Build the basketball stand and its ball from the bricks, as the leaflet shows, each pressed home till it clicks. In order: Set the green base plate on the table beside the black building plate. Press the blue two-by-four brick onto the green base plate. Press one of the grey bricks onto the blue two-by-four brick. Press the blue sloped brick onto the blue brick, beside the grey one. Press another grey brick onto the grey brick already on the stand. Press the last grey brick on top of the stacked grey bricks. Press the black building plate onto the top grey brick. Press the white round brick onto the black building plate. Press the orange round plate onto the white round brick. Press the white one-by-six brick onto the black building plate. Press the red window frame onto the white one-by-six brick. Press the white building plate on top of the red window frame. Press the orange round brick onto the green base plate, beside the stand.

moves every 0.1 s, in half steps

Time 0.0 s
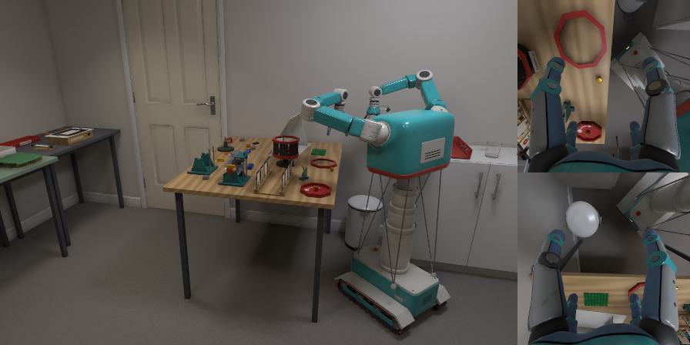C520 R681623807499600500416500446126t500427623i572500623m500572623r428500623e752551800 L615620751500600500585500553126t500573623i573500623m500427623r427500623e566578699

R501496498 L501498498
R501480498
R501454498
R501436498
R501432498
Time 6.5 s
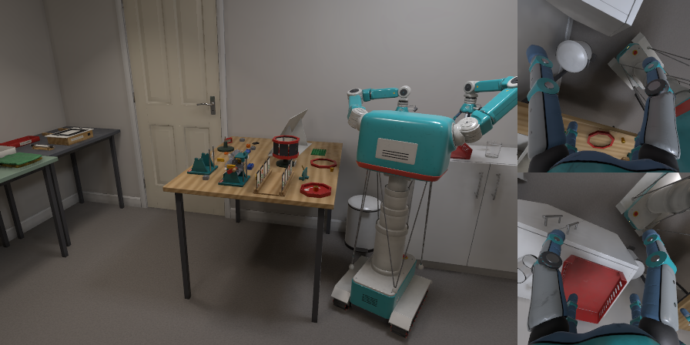C520 R793608740500600501421500561126t500427623i572500623m500572623r428500623e808547669 L717620783500600500579500439126t500573623i590500614m500427623r410500613e652578812

L492502503t500495500i506500495m500505500r494500495
L464508512502498499500
L433518528502494499500t500495500m500505500
L410528540500492500500t500496500m500504500
L397532546500490500500t500496500m500504500
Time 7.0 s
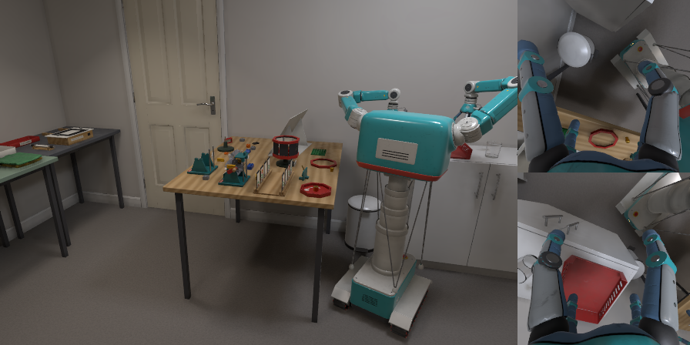C520 R793608739500600500420500561126t500427623i572500623m500572623r428500623e808547669 L702625790500600500582500443119t500566623i596500609m500434623r404500609e637581813

L392534546500490500500t500499501m500502501
L391534548500490500500t500491502i499500501m500515502r501500501
L391534548500490500500t500499500i500500499m500502500r501500500
L392534546501490502500t500490501i498500501m500516501r502500501
L392534546501490502500t500503498i501500499m500494498r499500499
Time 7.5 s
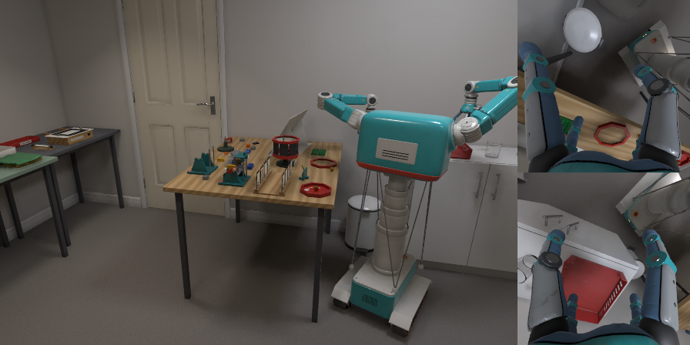C520 R793608739500600500421500561126t500427623i572500623m500572623r428500623e808547669 L673636803500600500587500451100t500559625i593500611m500445625r407500611e603582805

L393534548500490500500i502500498r498500498
L392534549500490500500i502500498r498500498
L391534548501490502500i503500497r497500497
R499498498 L392534546501490502500t500501500
L393534548500490500500i503500497r497500497
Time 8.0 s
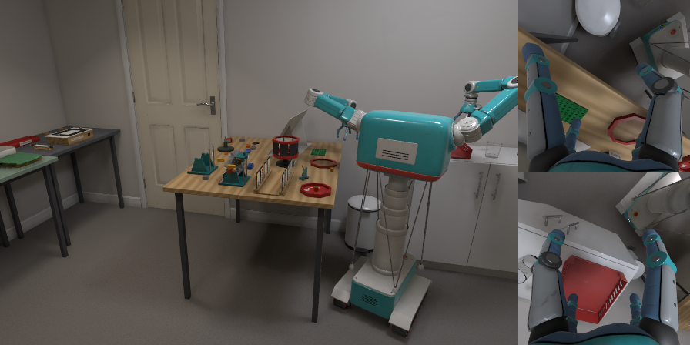C520 R793608739500600500421500561126t500427623i572500623m500572623r428500623e808547669 L643646817500600500592500460113t500563623i593500611m500437623r407500612e582575786

L393534548500490500500
L392534546501490502500
L392534546501490502500e485492474
L393534548500490500500
L393532548500490500500
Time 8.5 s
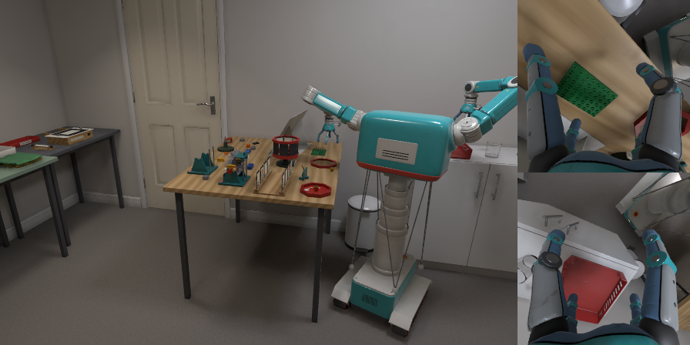C520 R793608739500600501421500561126t500427623i572500623m500572623r428500623e808547668 L614656830500600500595500469113t500564623i592500612m500437623r408500612e577570777

L406538541501490502500
L439550526501492502500
L471548512500496500500
L491526504500498500500
hold
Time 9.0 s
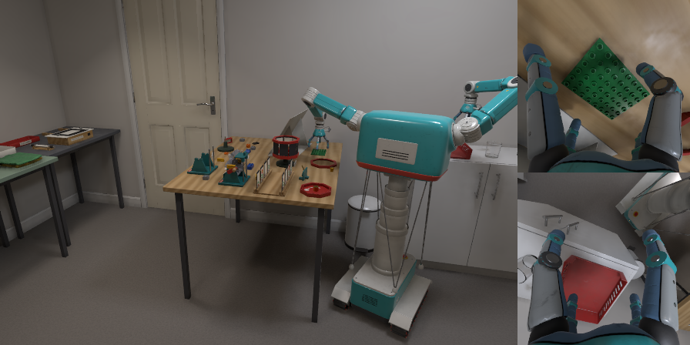C520 R793608739500600501421500561126t500427623i572500623m500572623r428500623e808547668 L603666835500600500597500474113t500564623i592500612m500437623r408500612e578573780

hold
hold
hold
hold
L500494497
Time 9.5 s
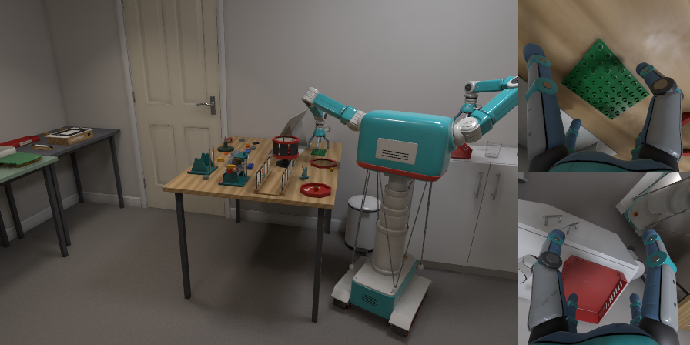C520 R793608739500600501421500561126t500427623i572500623m500572623r428500623e808547668 L603666835500600500597500474113t500564623i592500612m500437623r408500612e578573780

hold
L500496500
hold
hold
L502508493
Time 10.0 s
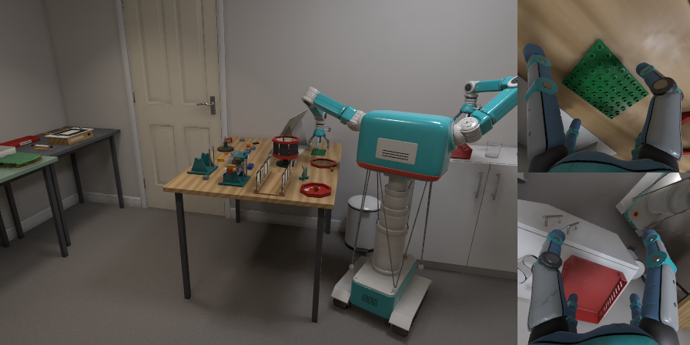C520 R793608739500600501421500561126t500427623i572500623m500572623r428500623e808547669 L603666835500600500597500474113t500564623i592500612m500437623r408500612e578573779

L504520489
L501532492
L500536497
L500528500
L499518498
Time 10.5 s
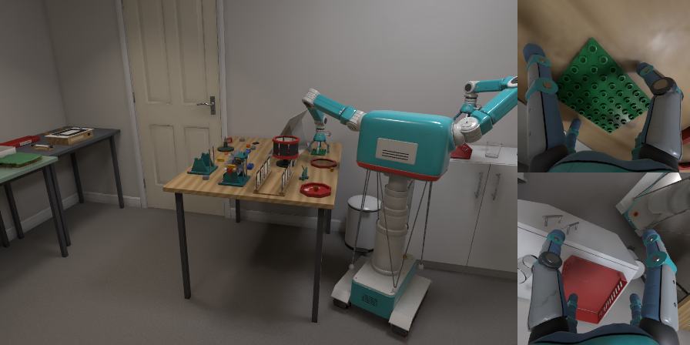C520 R793608739500600500421500561126t500427623i572500623m500572623r428500623e808547668 L604674834500600500597500474113t500564623i592500612m500437623r408500612e579576782

hold
hold
hold
Lt500495500m500505500r496500496
L500496500t500487500m500512500
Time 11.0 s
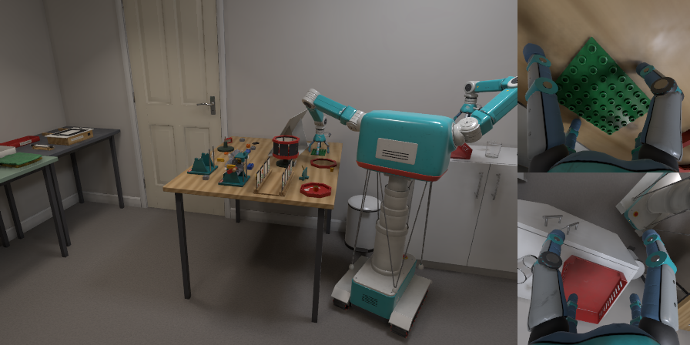C520 R793608739500600501421500561126t500427623i572500623m500572623r428500623e808547668 L604674834500600500597500474111t500563623i592500612m500438623r408500612e579576782

Lm500513500
Lt500490500m500512500
Lt500494500m500505500
Lt500505501
Lt500503501i501500499m500507501r498500498
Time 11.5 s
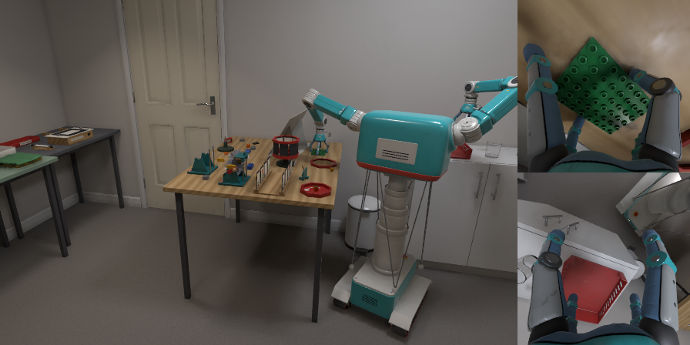C520 R793608739500600501421500561126t500427623i572500623m500572623r428500623e808547668 L604674834500600500597500474094t500555623i592500612m500448623r408500612e579576782

Li499500500r499500500
Lt500496500i499500501m500509500r501500501
Lt500494500
Li501500499r501500501
Lt500494500m500508500
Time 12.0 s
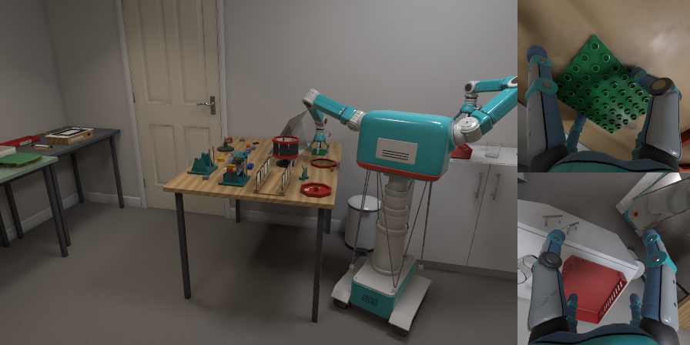C520 R793608739500600501421500561126t500427623i572500623m500572623r428500623e808547668 L604674834500600500597500474092t500556624i590500614m500451623r409500613e579576782

Lt500495500r501500501
Li498500501
Li497500502
Li496500503
Li496500503
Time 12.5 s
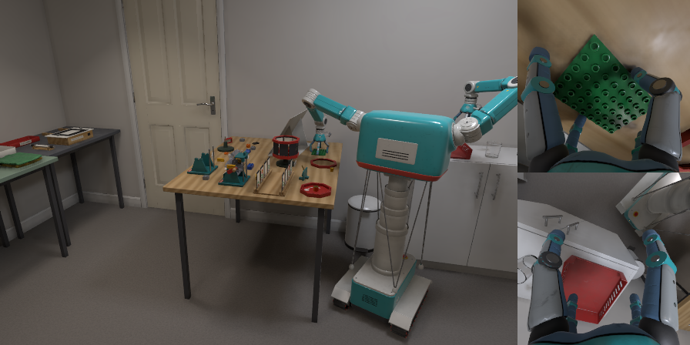C520 R793608739500600501421500561126t500427623i572500623m500572623r428500623e808547668 L604674834500600500597500474092t500556623i587500616m500451623r410500614e579576782

hold
hold
L499498498i500500499
L499500498
Li500500499
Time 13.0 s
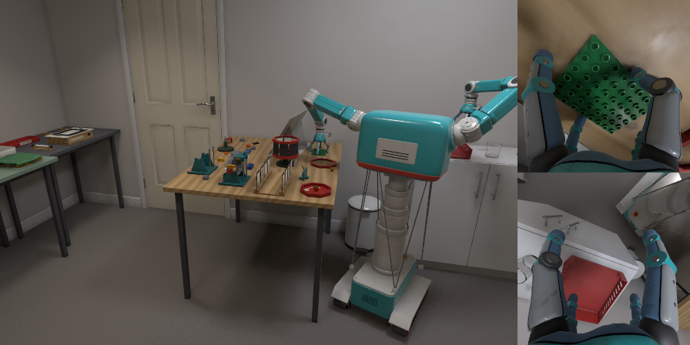C520 R793608739500600501421500561126t500427623i572500623m500572623r428500623e808547668 L604674834500600500597500474092t500556623i585500617m500451623r410500614e579576782

hold
hold
L500470497
L506438495
L526412488
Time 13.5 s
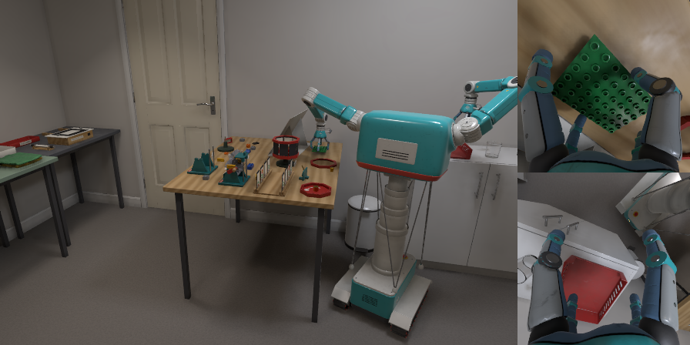C520 R793608739500600500421500561126t500427623i572500623m500572623r428500623e808547668 L605666833500600500597500474092t500556623i585500616m500451623r410500614e578573780

L547400479
L558398477
L562400476e490490477
L561400474
L559398475
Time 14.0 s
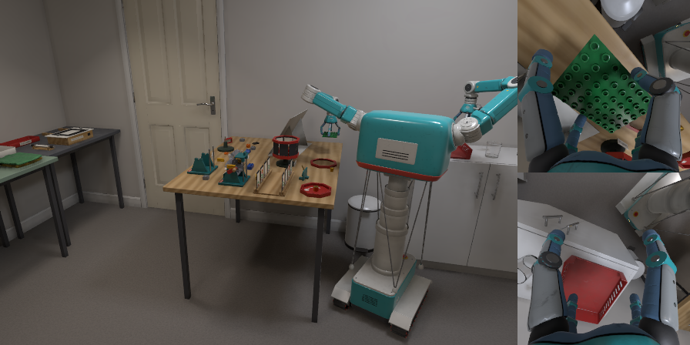C520 R793608739500600500421500561126t500427623i572500623m500572623r428500623e808547668 L621639827500600500596500474092t500556623i585500616m500451623r410500614e576568773

L559400475
L559404475
L552418479
L538436484
L521462492
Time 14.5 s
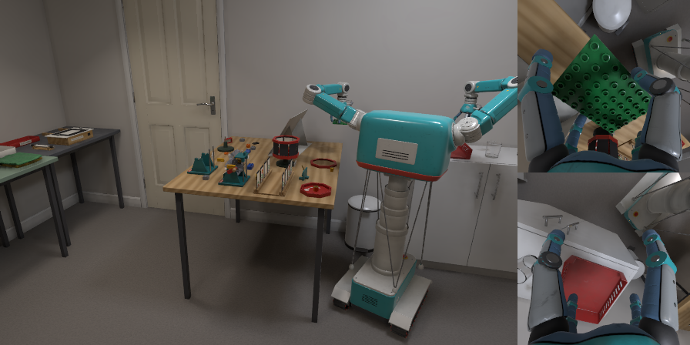C520 R793608739500600500421500561126t500427623i572500623m500572623r428500623e808547668 L634617822499600500596501474092t500556623i585500616m500451623r410500614e577569776

hold
hold
hold
B499500501
B497500504
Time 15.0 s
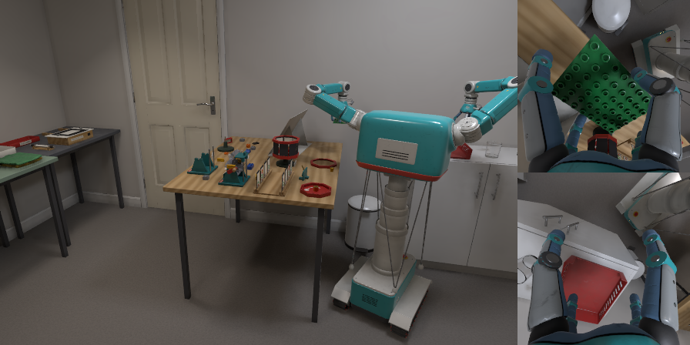C520 R793608739500600500421500561126t500427623i572500623m500572623r428500623e808547668 L634617821499600500596500474092t500556623i585500616m500451623r410500614e578569777

B495500509
L498498497502500499500 B492500516
B488500522
L495496496 B485501526
R496496498 B483501531
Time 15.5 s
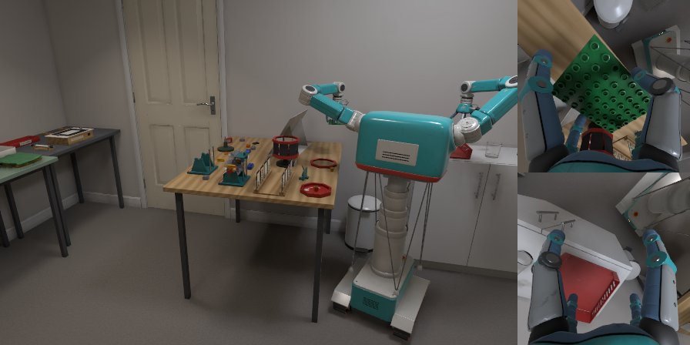C520 R786608740500600501417500556126t500427623i572500623m500572623r428500623e806547670 L623617812500600500598500479092t500556623i585500616m500451623r410500614e570569766

B480502537
L499498498 B477503541
B474503549
R498496497 B471503559
L496496498500498500500 B469504568
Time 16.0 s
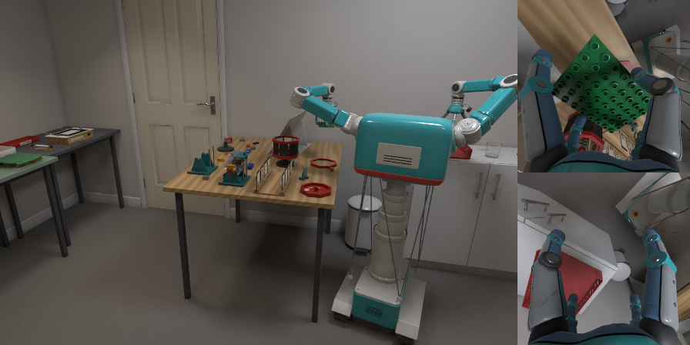C520 R773608739500600501411500546126t500427623i572500623m500572623r428500623e800547671 L602617792500600500600500491092t500556623i585500616m500451623r410500614e556569741

R498498501 B467504577
L500498500 B464503585
B461504589
B459505591
R500498500 L499498498 B457506595
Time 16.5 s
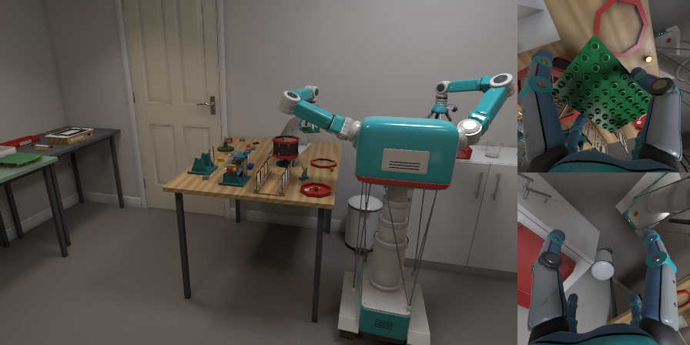C520 R750608739500600500404500526126t500427623i572500623m500572623r428500623e791547678 L571617754500600500599500513092t500556623i585500616m500451623r410500614e538568697

B455506600
B453507602
B452508603
R500498500 L500496500 B451509606
B450510609
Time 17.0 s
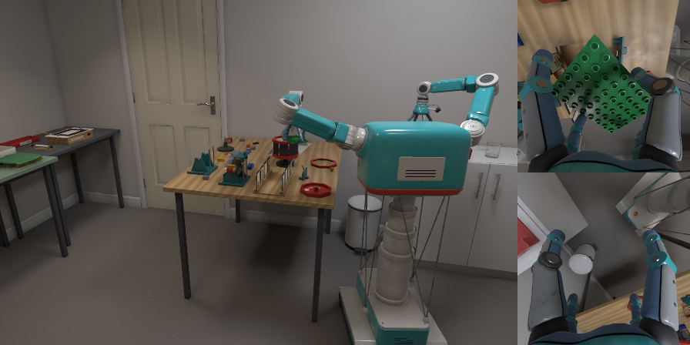C520 R720608732500600500400500499126t500427623i572500623m500572623r428500623e778547685 L545617697500600500592500540092t500556623i585500616m500451623r410500614e529568634

B449510610
B449512611
B450513613
L500498500 B450513615
B449513616
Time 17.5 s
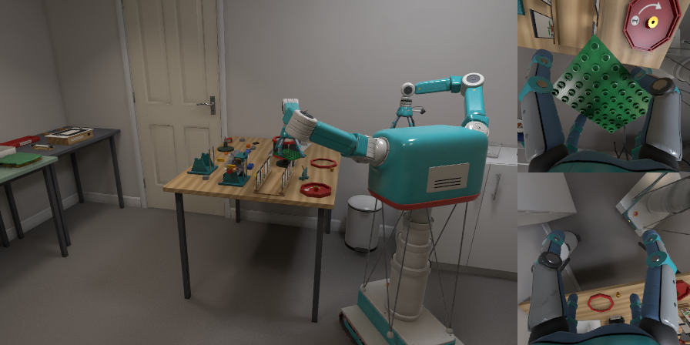C520 R691608714500600500405500468126t500427623i572500623m500572623r428500623e761547687 L535617628500600500575500566092t500556623i585500616m500451623r410500614e539568563

B449514616
B449516615
R497498501 B449516617
B448516617
B448518615
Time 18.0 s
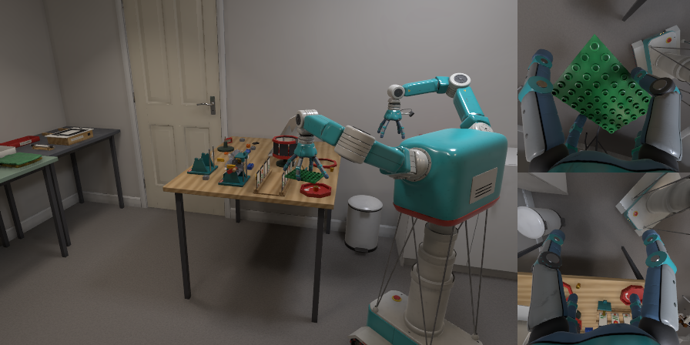C520 R668608690500600500420500440126t500427623i572500623m500572623r428500623e742547686 L547617559500600500551500586092t500556623i585500616m500451623r410500614e571568498

L500498500 B448519614
B448520614
B449521613
B450522611
B450523609
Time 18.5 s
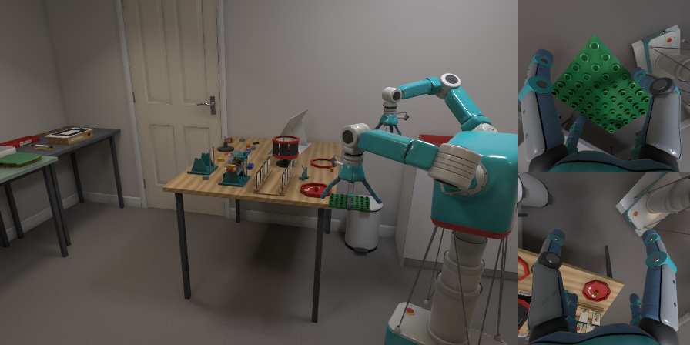C520 R654608661500600500442500419126t500427623i572500623m500572623r428500623e725547679 L577617499500600500523500597092t500556623i585500616m500451623r410500614e619568449

B450524608
B452526604
B453527601
B454528600
B456529597
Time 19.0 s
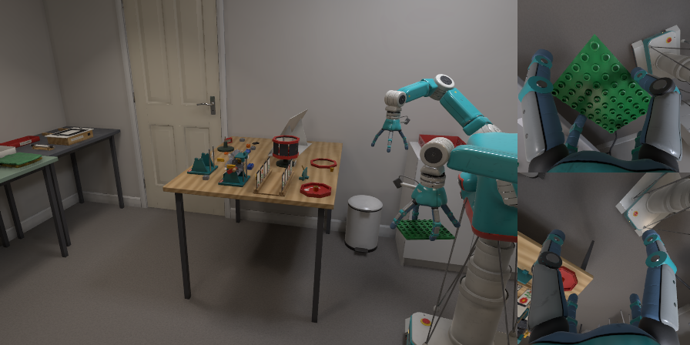C520 R649608633499600500465500406126t500427623i572500623m500572623r428500623e713547669 L618617457500600500496500600092t500556623i585500616m500451623r410500614e673568419

B458531592
B459531589
R501498502 B461532586
R502498501 L500496502 B464534581
B467535577
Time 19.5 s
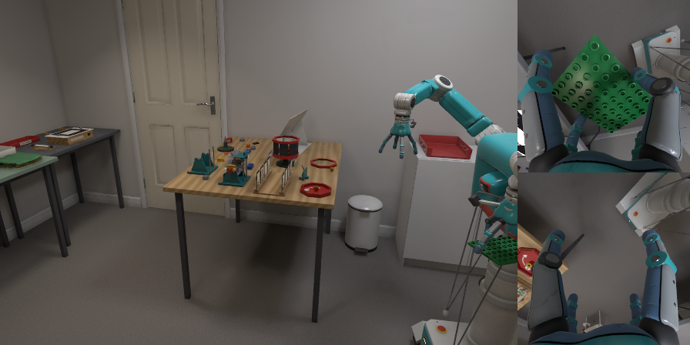C520 R650608611500600500485500401126t500427623i572500623m500572623r428500623e705547659 L656617432500600500476500597092t500556623i585500616m500451623r410500614e719568406

B470536575
B474537570
R500498502 B479538564
B483538561
L498498500 B487539557
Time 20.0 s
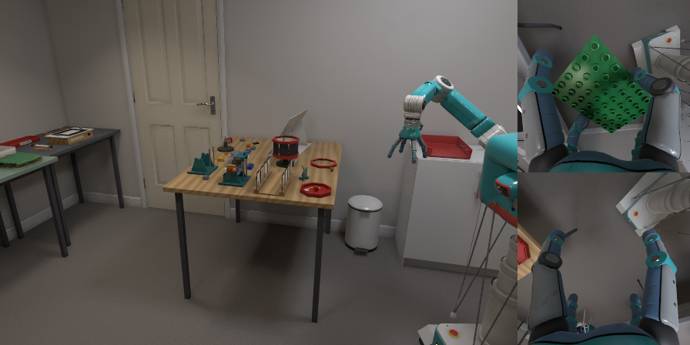C520 R655608597500600500499500400126t500427623i572500623m500572623r428500623e703547652 L685617421500600500463500593092t500556623i585500616m500451623r410500614e752568403

B490539551
B494540546
L500498502 B497540542
R502498500 B500541533
L498498502
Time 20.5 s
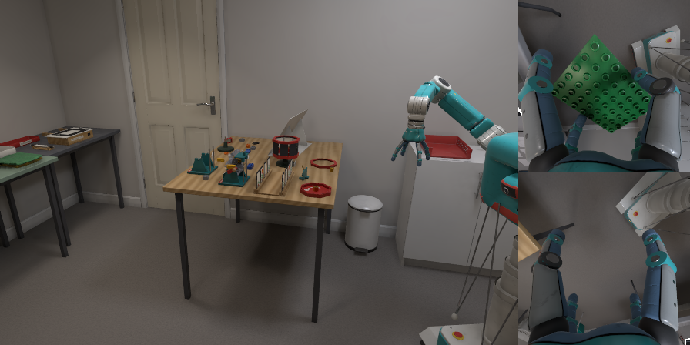C520 R654608588500600500508500400126t500427623i572500623m500572623r428500623e698547647 L700617415500600500454500589092t500556623i585500616m500451623r410500614e769569404

hold
R500498500 L496498500
R502498504500502500500 L498498502500502500500
L502496502
hold
